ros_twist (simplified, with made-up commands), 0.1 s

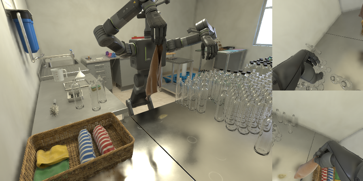R 485 -209 551, -11 16 -98, 98 -12 -13, 0, tips 14 42 124, 22 52 126, 2 49 125, -13 47 121, -27 49 110. L 433 180 426, 1 0 -100, -96 28 -1, 31, tips 15 -23 124, 21 -70 125, 4 -70 125, -13 -71 122, -28 -73 109. Base. Camera 1115 -637 604, -84 38 -38, 42 90 -4

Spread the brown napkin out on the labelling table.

right_twist: {linear: {x: 0.032, y: 0.004, z: -0.011}, angular: {x: 0.00, y: 0.03, z: 0.00}}
right_gripper: {position: 0.000}
right_thumb: {thumb_x: 0.000, thumb_y: 0.000, thumb_z: 0.000}
right_index: {index_x: 0.000, index_y: 0.000, index_z: 0.000}
right_middle: {middle_x: 0.000, middle_y: 0.000, middle_z: 0.000}
right_ring: {ring_x: 0.000, ring_y: 0.000, ring_z: 0.000}
right_little: {little_x: 0.000, little_y: 0.000, little_z: 0.000}
left_twist: {linear: {x: 0.029, y: 0.004, z: -0.011}, angular: {x: 0.00, y: 0.03, z: 0.00}}
left_gripper: {position: 0.031}
left_thumb: {thumb_x: 0.000, thumb_y: 0.000, thumb_z: 0.000}
left_index: {index_x: 0.000, index_y: 0.000, index_z: 0.000}
left_middle: {middle_x: 0.000, middle_y: 0.000, middle_z: 0.000}
left_ring: {ring_x: 0.000, ring_y: 0.000, ring_z: 0.000}
left_little: {little_x: 0.000, little_y: 0.000, little_z: 0.000}
cmd_vel: {linear: {x: 0.006, y: 0.000}, angular: {z: 0.01}}
